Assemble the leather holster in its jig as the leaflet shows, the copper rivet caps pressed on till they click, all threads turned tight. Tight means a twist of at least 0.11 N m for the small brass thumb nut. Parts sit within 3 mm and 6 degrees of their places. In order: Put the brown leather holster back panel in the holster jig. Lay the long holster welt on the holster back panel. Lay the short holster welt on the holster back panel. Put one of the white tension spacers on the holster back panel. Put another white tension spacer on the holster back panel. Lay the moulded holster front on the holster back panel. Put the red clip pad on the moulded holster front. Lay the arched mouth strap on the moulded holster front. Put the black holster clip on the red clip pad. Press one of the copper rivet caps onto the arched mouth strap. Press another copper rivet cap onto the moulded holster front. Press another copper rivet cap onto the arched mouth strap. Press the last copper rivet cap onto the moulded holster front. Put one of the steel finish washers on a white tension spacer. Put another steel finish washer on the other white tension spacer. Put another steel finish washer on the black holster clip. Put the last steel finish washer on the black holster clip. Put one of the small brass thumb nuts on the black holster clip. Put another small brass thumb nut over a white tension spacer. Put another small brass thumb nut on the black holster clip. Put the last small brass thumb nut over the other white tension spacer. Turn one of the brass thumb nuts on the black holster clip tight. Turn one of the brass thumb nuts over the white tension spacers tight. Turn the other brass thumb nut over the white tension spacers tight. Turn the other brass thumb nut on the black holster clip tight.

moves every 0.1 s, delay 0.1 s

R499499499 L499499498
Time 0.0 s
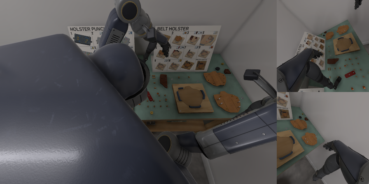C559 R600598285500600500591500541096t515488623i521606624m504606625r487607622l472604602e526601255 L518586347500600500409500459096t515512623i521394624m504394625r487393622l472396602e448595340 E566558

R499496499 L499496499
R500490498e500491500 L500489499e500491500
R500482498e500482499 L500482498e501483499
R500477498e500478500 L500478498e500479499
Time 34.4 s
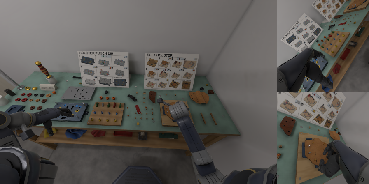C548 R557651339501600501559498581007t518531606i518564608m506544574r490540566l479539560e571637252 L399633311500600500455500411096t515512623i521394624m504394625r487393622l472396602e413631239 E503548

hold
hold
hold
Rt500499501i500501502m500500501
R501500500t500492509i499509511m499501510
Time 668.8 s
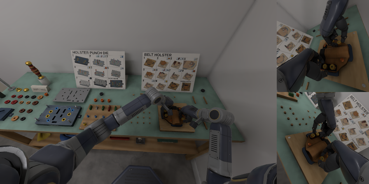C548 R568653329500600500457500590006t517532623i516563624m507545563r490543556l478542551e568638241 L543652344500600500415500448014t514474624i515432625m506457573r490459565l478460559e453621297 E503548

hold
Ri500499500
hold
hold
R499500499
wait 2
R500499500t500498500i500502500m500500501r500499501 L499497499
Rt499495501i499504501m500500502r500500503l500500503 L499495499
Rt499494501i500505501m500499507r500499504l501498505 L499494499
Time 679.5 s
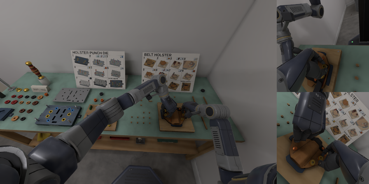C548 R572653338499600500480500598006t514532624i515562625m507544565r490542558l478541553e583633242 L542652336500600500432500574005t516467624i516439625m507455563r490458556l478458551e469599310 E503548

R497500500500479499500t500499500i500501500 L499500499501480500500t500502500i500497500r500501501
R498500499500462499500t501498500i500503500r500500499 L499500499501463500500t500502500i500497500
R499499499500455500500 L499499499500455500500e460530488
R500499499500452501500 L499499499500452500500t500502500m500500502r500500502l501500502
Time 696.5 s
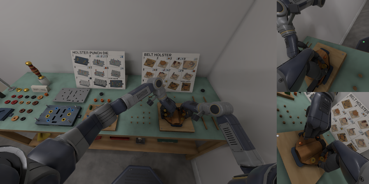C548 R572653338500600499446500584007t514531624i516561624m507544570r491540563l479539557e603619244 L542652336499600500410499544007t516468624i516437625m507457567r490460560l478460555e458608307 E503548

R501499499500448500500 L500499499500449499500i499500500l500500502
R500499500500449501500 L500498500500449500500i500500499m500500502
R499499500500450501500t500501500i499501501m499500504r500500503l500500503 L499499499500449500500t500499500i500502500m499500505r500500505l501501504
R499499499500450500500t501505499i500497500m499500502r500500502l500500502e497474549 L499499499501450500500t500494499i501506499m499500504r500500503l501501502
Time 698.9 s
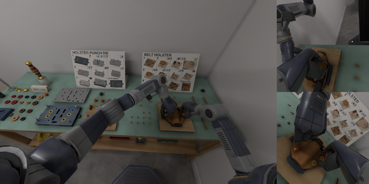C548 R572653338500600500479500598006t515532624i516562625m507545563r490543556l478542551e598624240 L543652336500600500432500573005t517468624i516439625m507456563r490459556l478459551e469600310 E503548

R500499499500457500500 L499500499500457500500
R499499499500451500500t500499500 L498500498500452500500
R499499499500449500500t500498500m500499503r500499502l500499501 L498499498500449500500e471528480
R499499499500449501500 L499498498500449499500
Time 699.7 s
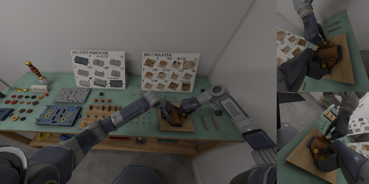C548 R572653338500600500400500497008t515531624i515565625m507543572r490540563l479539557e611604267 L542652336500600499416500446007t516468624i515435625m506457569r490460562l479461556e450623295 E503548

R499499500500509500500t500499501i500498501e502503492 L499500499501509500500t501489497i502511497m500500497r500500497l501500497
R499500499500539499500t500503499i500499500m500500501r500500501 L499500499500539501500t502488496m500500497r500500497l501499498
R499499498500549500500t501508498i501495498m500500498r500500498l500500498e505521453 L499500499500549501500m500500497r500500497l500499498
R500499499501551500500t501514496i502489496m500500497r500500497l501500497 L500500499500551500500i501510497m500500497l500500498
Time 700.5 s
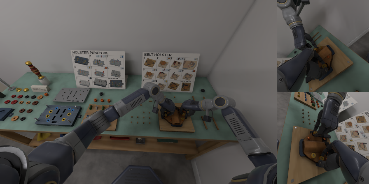C548 R572653338500600500428500569003t514534624i516561624m506543571r490540563l479540556e608614247 L543652336500600500402499522003t517466624i516439625m507457565r490459558l479459553e454612305 E503548

R499499499500541500500t500498500i500501500m500500502r500500502 L499499499500541499500t500501500i500498500m500500502
R499499500500511500500t501498500i501502500 L499499499500510500500t500502500i500498500
R499499499500475500500l500500501 L499499499500475500500
R499499499500457499500 L498500499500458500500i500501500
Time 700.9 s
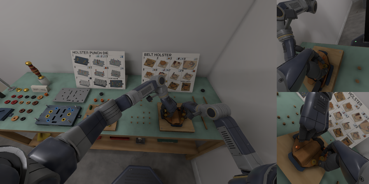C548 R572653338499600500468500595006t514532624i516563625m506543572r490540564l479540557e602620241 L543652336500600500424500565006t517468624i516437625m507457566r491460559l478459553e465602309 E503548

R499499499500451500500t500499500 L499499498500452500500i500501500e470535478
R500499500500449500500t500498500i499500500m500500501r500500501 L499499498500449500500t500501500m500500501r500500501l500500501
R500499500501449501500i499499500 L499499499500448500500
R499499499500449501500t500501500i499500500m500500502r500500502l500499502 L499499499500449500500t498500500i499498500m499500508r500500507l501502506
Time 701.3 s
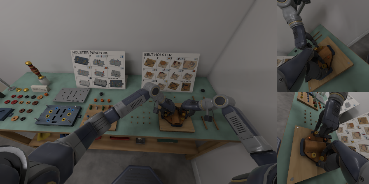C548 R572653337501600499414501551007t515531624i516564625m506543572r490540564l479540558e612609253 L543652336499600500400499499007t517468624i516437625m507457567r491460559l478459554e452617301 E503548

R499499499500450500500t500502500e497477550 L499500499501450500500t498498500i500502500m499500507
R499499500500450500500t501507499i500496499m500500499r500500499l501500500 L499500499501450500500t499493498i501507498m500499503r499500502l500500502
R499499500500474500500t500501500i499501500m500501500r500500501l501500500 L499500498500473500500t500501500i500501500m500499501r499500501l500500501
R499499499500516500500t500504499i500497500r500500499l500500499e504505487 L500500498500515500500t501496499i500503499l500499500
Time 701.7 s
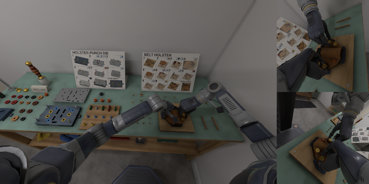C548 R572653337500600500403500476006t515532624i516563625m506543574r490540566l479539559e610600273 L542652336500600500429500430005t515468624i516438625m506457573r490460565l479461559e453624292 E503548

R499499498500543500500t500509497i501493498m500500497r500500497l500500498 L500499499500543501500t501491498i501507498m500500497r500499498l500500498
R499499498500550500500t501511497i502489497r500500497 L499499499501551500500t501489497i502510497r500500497l501500497
R499499499501551500500r500500497l501501497e500520454 L499499500500551500500r500500497l501500497
R499499499500551500500t502511497i501490497m500500497r500500497 L499499501500552500500t500490497i501510497m500500497r500500497l501499498
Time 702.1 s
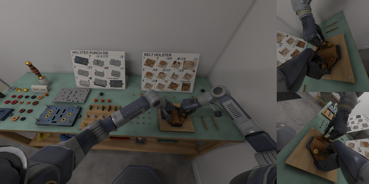C548 R572653337500600499403500522003t514534624i516561625m506544571r490540563l479539557e612606260 L543652336499600500405499468004t516466624i516439624m506456571r490459563l479461557e450621297 E503548

R499499499500551500500t503509498i501492498r500500498 L499499500500553499500t500491498i501508498l500500498
R499499499500549500500t501504499i500497499m500500499r500500501 L499499500499551499500t499496499i500503499m500500499r500500499l500501500
R499499499500547500500t500499500i501500500m500500502l500499501 L500499500499547500500t499500500i500499500m500500502r500500502l500501501
R499499500500534500500t500498500i500502500 L500499500499534499500t499502500i500498500
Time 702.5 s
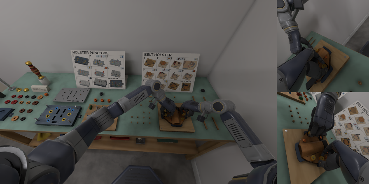C548 R572653337500600500446500584003t514534624i516562625m507544568r490540561l479540555e608614243 L542652336499600500410499544004t517466624i516439625m506456568r490460560l479461555e459608307 E503548

R500499500500499500500t500498500 L500498499499500499500
R499500499500469499500l500500501 L499499498500469500500
R499499499500455499500i500499500 L498499498500455500500i500501500
R499499499500450500500t501499500i500499500 L498499498500451500500
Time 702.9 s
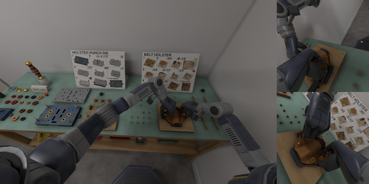C548 R572653337500600500451500587007t514532624i516563625m507544570r490540562l479539556e608614243 L542652336499600500413500549007t516469624i516437625m506456570r490460562l479461556e460607307 E503548

R500499499500448501500 L499499498500449500500
R500499500500449501500 L500499499500449500500
R499499500501450500500t501501500i500498500m500500504r500500503l500500503e500479548 L500499499500450500500t499501500i499499500m500500504r500500504l500500504
R499499500501450500500t501503499m500500503l500500502 L499499499501450500500t500497499i500503499m500500503r500500503l500500503
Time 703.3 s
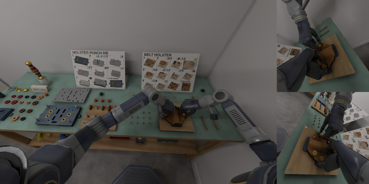C548 R572653337500600499404500528007t514531624i516563625m507544570r490540563l479539557e613605259 L542652336499600499403499474007t516468624i516437625m506456570r490460562l479461556e450620298 E503548

R499499499500453500500t501508498i500493498m499500500r500501500l500501500 L499499498501452500500t500492498i501508498m500500499r500500499l500499500
R499498499500484500500t501512497i501489497m500500497r500500497l501500497e496492517 L499499498500484500500t501488497i502511497l501499497
R499499499500525500500i501490497m500500497l501501497 L499500499500525501500m500500497r500500497
R499499498500546500500t501511497m500500497r500500497e508518457 L499500499500545501500m500500497r500500497l501499498
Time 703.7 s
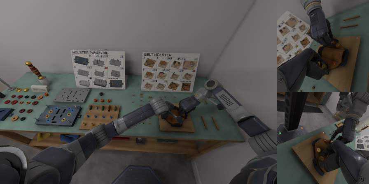C548 R572653337500600500404500473004t515533624i516561625m506544572r490540564l479540558e611598274 L543652336501600499431500428004t515467623i516439624m506456571r490460563l478460557e453624292 E503548

R499499498500550500500t501511497i502490497m500500497r500500497l500500498 L499500499500550500500m500500497l500500498
R500499499500550500500m500500497l500500498e501518455 L499500500500551499500m500500497r500500497l500500498
R500499500500550500500m500500497r500500497l500500498 L499499500500550499500t501490497i501509497m500500497l500500498
R499499499500550500500 L499499500500550500500m500500497r500499497l500499498
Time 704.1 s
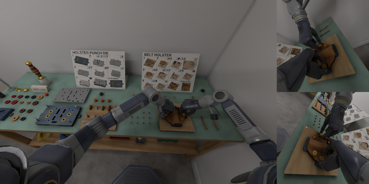C548 R572653338500600500410500544003t515534624i516561625m506544568r491540560l479540555e613606254 L542652336499600500400500491003t516466624i516439625m507456567r490460560l479460554e450617300 E503548

R499499499500548500500t502510497i501490497m500500497r499501498l500501498 L500499499499549500500
R499499499500546500500t502509497i501491497m500500497 L500499499499547500500i501510497m500499498r500499498l500499498
R499499500500538500500t502508498i501492498r500501499l500501498 L500499499499538500500
R499499500501520499500m500501498r500501499 L500499498500520499500
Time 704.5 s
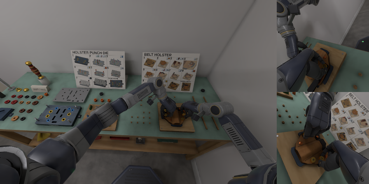C548 R572653337499600500463500593004t515534624i516561625m507544564r490541558l479541552e608615241 L543652337499600500421499561003t516466623i516439625m507456564r490459557l478459552e464604309 E503548

Rl500501499 L499499498m500500499r499499499
R499499499t501508498i500494498r500501499
Rt501506498i500496498r500502499 L499499499
Rt501505499i500497499m500500501r500501500l500500501
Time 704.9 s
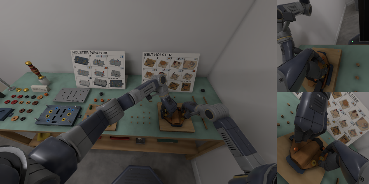C548 R572653338500600501480499598005t515533624i516560625m507545562r490542556l478542551e604618240 L543652336500600500433500574004t516466624i516439625m507455563r490458556l478459551e469600310 E503548

Rm500500502r500500501l501499501
Rt502508498i501494498 L499498499
Rt502510497i501491497
Rm500500499r499501499
Rt501511497l500501499
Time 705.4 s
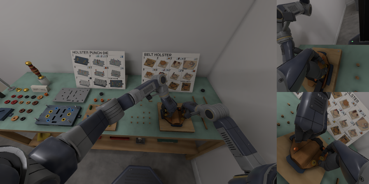C548 R572653338500600500480500598005t515533624i516561625m507545564r490542557l479541552e604618240 L543652336500600500432500574004t517466624i516439625m507455563r490458556l478459551e469599310 E503548

Ri501491497
Rt501510498i501492498 Lt499491498i501508498r500499500
Rt501504499i501497499 Lt500496499i501503499
R500499499500498500500t500499500i500501500l500499501 L500499499500498500500t500501500i500499500r500501500
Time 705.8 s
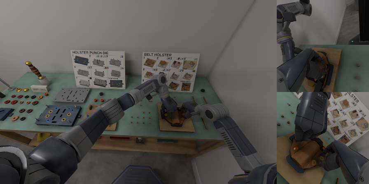C548 R572653338500600500480500598004t515533624i516561625m507545563r490543556l478542551e604618240 L543652336500600500432500574004t516466624i516439625m507455563r490458556l478459551e469599310 E503548

R499500499499484500500t500498500i500502500 L500500499500484500500t500502500i500498500r500501500
R499500499499467500500t500497500i500502500 L499500499500467500500e466525494
R499499499500457500500 L498499499500457500500
R499499499500453501500i500501500 L498499498500453500500i500501500
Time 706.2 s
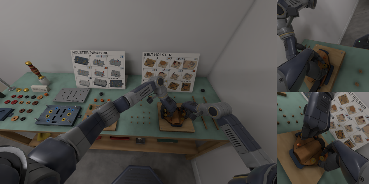C548 R572653338500600499456501590008t515531624i516563625m507545563r490543556l478541552e609613243 L543652337500600500416500554007t516468624i516437625m507455563r490458556l478459551e461605308 E503548

R499499499500451501500 L499499498500451500500i500501500
R499499499501450501500t500499500m500500501r500499501l501500501 L499499498500450499500
R499499499501450501500t500501500i499501500m500499508r500499505l501498506 L499499498500450499500t499501500i499499500m500501503r500500502l500501502
R499499500500450500500t500502500i499500500m500499511r500497509l501498507e495481550 L499499498500451500500t499499500i499500500m500501512r500501510l501502508
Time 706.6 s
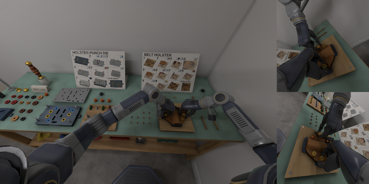C548 R572653337500600500407500536010t515530624i516564625m507545563r490543557l478541552e614604256 L542652336500600500401500483007t516468624i516437625m507455563r490458556l478459551e450618300 E503548

R499499500500450499500t500506499i500496499m500499508r500498506 L499500498500450500500t499494499i500505499m500501509r500501508l501502507
R499499499500466500500t500502500i500497500m499500504r500499504l500500503 L499500499500466500500t500489497i501511497m500500502r500500502l501500502
R499499499500506500500t500504499i500497499l500500501e502500496 L499500499500505501500t501489497i502511497r500500497l501500497
R499500499500538499500t500508498i501494499m500500498r500501499l501501498 L499500499500537501500t502489497i502510497m500500497r500500497
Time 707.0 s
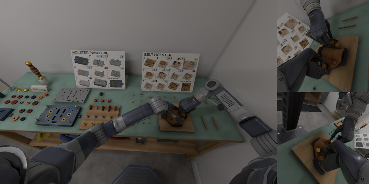C548 R572653337500600500405500470005t515532624i516562625m506543573r490540565l478539559e611597275 L543652336501600500433500426004t515466624i515438625m507457571r490459564l479461558e453624293 E503548

R499500498500549500500t501512496i502490497m500500497r500500497e508518453 L499499499500549500500t501489497m500500497r500500497l500500498
R499499498500550500500m500500497 L499499499500551500500m500500497r500499497l500499498
R499499499500549500500t502512497i501490497m500500497r500500497l501500498 L500500500500550500500i501510497m500500497l500499498
R499499499501549500500m500500497r500500497l500500498e497514462 L500499500500549499500m500500497r500499497l500499498
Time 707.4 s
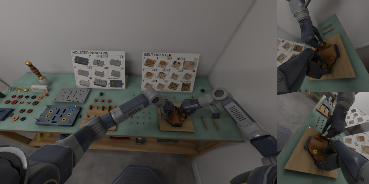C548 R572653337500600499406501535003t514534624i516561625m506543571r490540563l479540557e614604257 L542652336499600500402499482003t516466624i516439625m507457567r490459560l479460554e449618300 E503548

R499499499501548500500t501507498i500494498m500500499r500500499l500500499 L499499499499548499500t500493498i500506498m500500499r500500499l500500499
R498500499500546500500t500501500i500499500m500500501r500500501l500500501 L500499499499547500500t500499500i501501500m500500501r500500501l500500501
R498500499500543500500t500499500i501501500m500500502r500500502 L500499499499545500500t500501500i501499500m500500502
R499499500500517500500t501498500i501502500 L500499499500518499500t500503500i501498500r500500501
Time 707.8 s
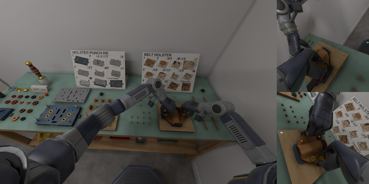C548 R572653337500600500454500589004t514533624i516562625m506543569r490540561l479540556e611610243 L543652337499600500415499552004t516466624i515438625m507457565r490459558l478460553e461605309 E503548

R499499499500481500500t501499499 L499499499500481499500i500498500
R499500499500461499500 L498500499500460500500i500499500
R499499500500455500500 L498499498500454500500t499502500m500500501r500501501l500501501
R500499500500452500500t500498500m500500501r500500501l500500501 L499499498500453500500i499499500m500500504r500501503l500500502e476531477
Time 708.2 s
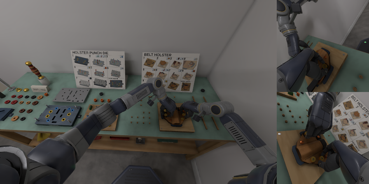C548 R572653337500600500443500582007t515531624i517563625m506543571r490540563l479540557e613608244 L543652337499600500409499541008t516469624i516436625m507456567r490459559l478460554e458608307 E503548

R500499499500451500500i499500500 L499499499500451500500t499502500m499500506r500502503l500500502
R499499499500450501500 L499499499500450500500r500500502
R499499500500450501500t500502501i499498501m500500503r500500503l501499502 L499499498501450500500t500497500i500503500m499500504r500500504l501501504
R499499500500450500500t501503500i500499500m500500502r500500502e490482550 L499500498501450500500
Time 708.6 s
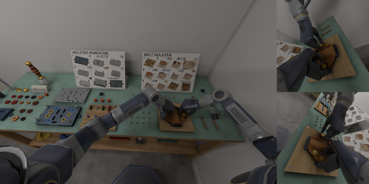C548 R572653337500600500402500522009t515530624i516563625m506543571r490540564l478540558e615601261 L542652336499600499405499468010t515471624i515435625m506457572r490461562l478460556e450620297 E503548

R499499499501460500500t501502500i500498500m500500502r500500502 L499500499500460500500t500497500
R499499499500498500500t500503499i500496499 L499500499500498500500t500498499i500502499
R499499499500535499500t500507498i501492498m500500498r500500498l500501498e509511468 L500500499500535501500t500494498i501506498m500500497r500499498l500500498
R500499498500549499500t501512497i502488496m500500497r500500497l500500497 L499499499501549501500t500490497i501510497r500500497
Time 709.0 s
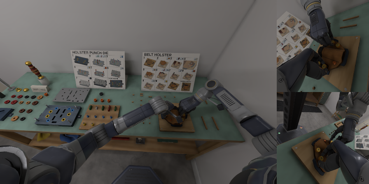C548 R572653337499600500403499477006t515531624i516562625m506543574r490540566l479539560e612597273 L543652336501600499428500431006t516468624i516437625m506457574r490460566l479461559e453624292 E503548

R500499499500551500500m500500497r500500497l501500497e506516453 L499499500501551500500m500500497r500500497l501500497
R499499500500551500500m500500497r500500497l501500497 L499499501500550499500t499491497m500500497r500500497
R499499499501549500500i501489497m500500497r500500497 L499499501499549499500t499490497i501509497m500500497r500500497l501499498
R499499499501548500500t502507498i501493498m500500499r500500499 L499499501499549499500t500493498i501506498m500500499r500500499l500500499
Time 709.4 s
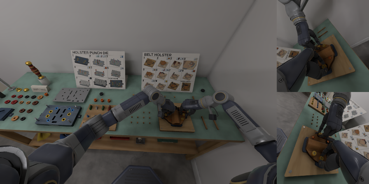C548 R572653338500600499414501551003t514534624i516560625m506543570r490540562l479539556e615603253 L543652336499600501400499498003t516466623i516439624m506457570r490460562l479461556e451616302 E503548

R499499499500546500500t500502500i500498500m500500501r500500501l500500501 L500498500500547499500t500499500i500501500m500500501r500500501l500500501
R499500499500544500500t500499500i500501500m500500502r500500502 L500499500500545500500t500501500i500499500m500500502r500500502
R499499500500521500500t501498500i500502500e495506496 L500498500499522500500t499502500i500499500
R499499499500485500500t501498500 L500498499499485499500t499501500
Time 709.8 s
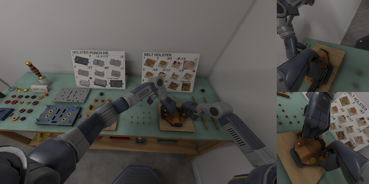C548 R572653337500600499467500595005t513532624i516561625m507543570r490540562l479539556e611611242 L543652337499600501423499564005t517467624i515438625m506457570r490460562l479461556e465603309 E503548

R499500499500462499500i500502500 L498499499500462499500
R499499500500455500500 L497499498500456500500
R499499500500454500500 L499499498500454500500e472525484
R500499500501453501500 L500499499500453500500i500501500
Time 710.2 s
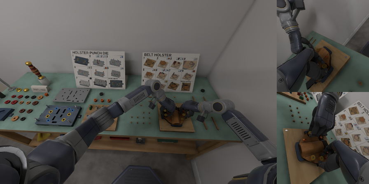C548 R572653337500600499431501572008t514530624i516563625m507544571r490540563l479539556e616603248 L542652336499600500404499527006t516468624i516437625m506457571r490460563l479460557e455612305 E503548

R500499499500451501500 L499499499500452500500i500502500
R499499499500450500500t501500500i499500500m500500503r500500503l500500503 L499499498500450500500t499501501i500498501m500500503r500500503l500500503
R498499500501450500500t501504499i499497499e490484550 L499499498500450500500t499497499i500503499m500500502r500500502l500500502
R498499499500455500500t501502500i499498500 L499499498501454500500t500491498i501508498m500500499r500499499l500500499
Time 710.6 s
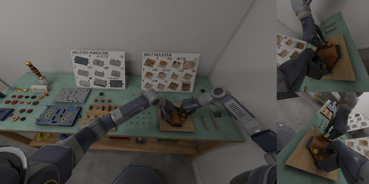C548 R572653337500600500400500507008t514530624i516564625m507543572r490540563l479539557e615598265 L542652336500600499411499454007t516469624i516437625m506457572r490460564l479461557e449621297 E503548

R499499499500489500500t501504499i500497499 L499500499501488500500t500488496i501512496m500500497r500500497
R500499499500528500500t501507498i501493498m500500498r500501498l500500498e508508475 L499500499500528501500t501489497m500500497l501500497
R500499498500546499500t501511497i502490497m500500497r500500497 L499499499500546501500m500500497r500500497l501499498
R499499499500550499500m500500497r500500497l501500497 L499500499500550500500m500500497l501499498
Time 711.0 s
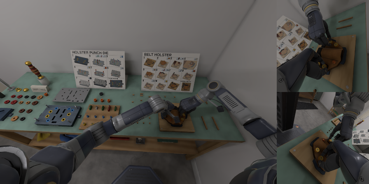C548 R572653337500600500401500490005t515533623i515562625m507544573r490540565l479539559e614596269 L543652336500600500420500440003t515466623i516439624m506457570r491460562l479461556e451622295 E503548

R499499499500550500500i501490497m500500497r500500497e505512455 L499500500500550500500m500500497r500500497l500500498
R499499499501549500500t503510497m500500497r500500497l501501498 L499499501500549500500m500500497r499500497l500500498
R499499499501548500500t503511497m500500497r500500497l500501498 L499499500499548499500
R498499499501546500500m500500497r500500497l500500498 L499499500499546499500t498490497m500500497r500499498l500499498
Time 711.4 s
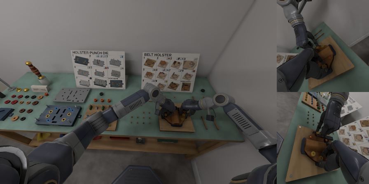C548 R573653338501600499420501560003t514533623i516560624m507544569r490540561l479540555e616602251 L543652336499600501401499510003t517466624i516439624m506456566r490460559l479460553e452613304 E503548

R498500499501544500500t503511497m500500497l500500498 L500499500499545499500
R498499500501539500500m500500497r500501498l500501498 L500499500499540499500
R498498500501523500500 L501498499500523499500m500499499r499499499l500499499
Rt504511497m500501498r499501498l500501498 L501498499500508500500
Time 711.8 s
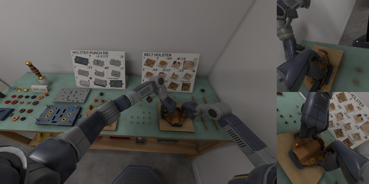C548 R573653338500600499474501596003t514533624i516560624m507544565r491540558l479540553e612609242 L542652337500600500427500569003t517466624i516439624m506456564r491459557l479459552e467601310 E503548

R497499500
Lr500498499
Rt503508498i501494498r500501500 Lt498493498i501507498r500499500
R497499500t501502500i500498500 L500499499500500499500t499498500i500502500
